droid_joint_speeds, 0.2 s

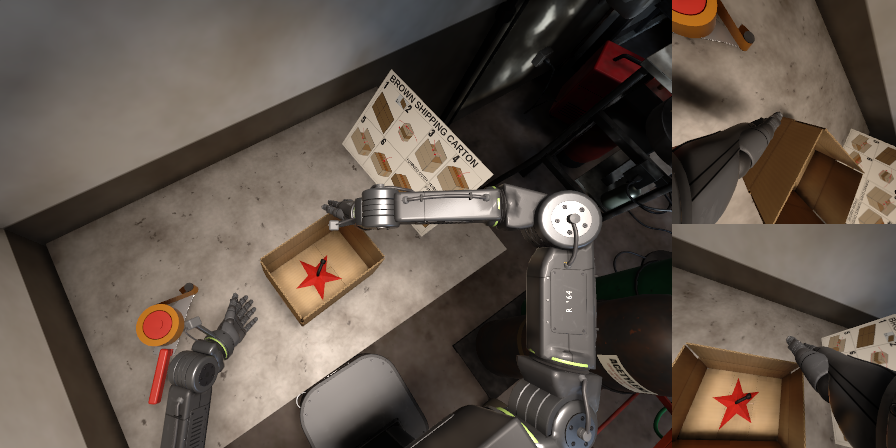R joints 111 38 -114 101 90 -65 87, 538 -117 1054, -27 30 -92, 89 -29 -36, 23, tips 46 88 62, 22 121 81, 3 125 91, -15 122 82, -34 104 71. L joints 23 47 -30 109 81 -56 113, 504 114 976, 12 -99 -6, -40 -11 91, 25, tips 47 -87 63, 22 -121 81, 4 -129 86, -15 -122 82, -34 -103 72. Torso joints 763. Base. Camera 353 81 1821, 25 -24 -94, -51 -86 8

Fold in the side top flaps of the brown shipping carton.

[-0.09, 0.24, 0.06, -0.21, 0.43, -0.01, 0.00, 0.71, 0.000, 0.000, 0.000, 0.000, 0.000, 0.000, 0.000, 0.000, 0.000, 0.000, 0.000, 0.000, 0.000, 0.000, 0.000, 0.10, -0.07, -0.07, 0.02, -0.13, -0.07, 0.20, 0.69, 0.000, 0.000, 0.000, 0.000, 0.000, 0.000, 0.000, 0.000, 0.000, 0.000, 0.000, 0.000, 0.000, 0.000, 0.000, 0.000, 0.000, 0.000, 0.00]
